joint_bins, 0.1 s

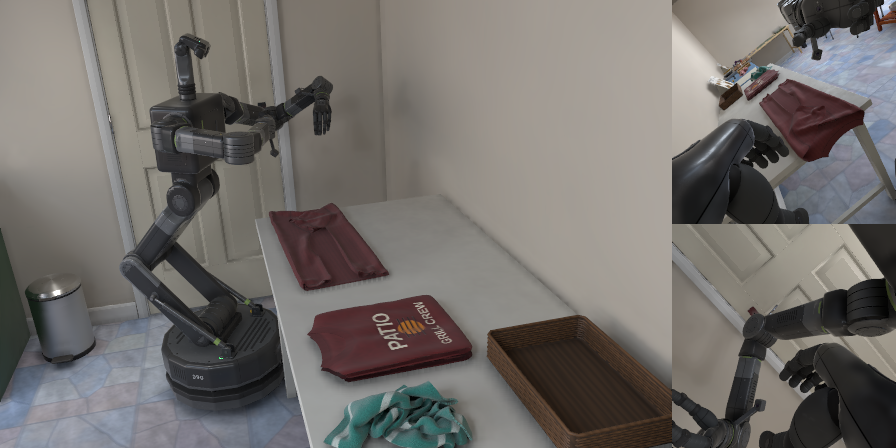R joints 90 22 -93 120 -3 6 -12, 291 195 1130, 38 92 9, -91 39 -18, 60, tips 15 9 124, 21 84 125, 4 84 126, -13 85 122, -27 87 109. L joints 37 62 -8 97 115 -94 -47, 399 327 1045, -1 -26 -96, -26 93 -25, 61, tips 15 -8 124, 21 -84 125, 4 -85 125, -12 -85 122, -28 -87 109. Torso joints 294. Base. Camera 1140 -2113 1667, -25 89 -38, 97 25 -7

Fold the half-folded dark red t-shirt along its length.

127 124 128 127 142 104 141 159 128 128 128 128 128 128 128 128 128 128 128 128 128 128 128 128 128 128 128 128 128 128 161 128 128 128 128 128 128 128 128 128 128 128 128 128 128 128 128 128 128 128
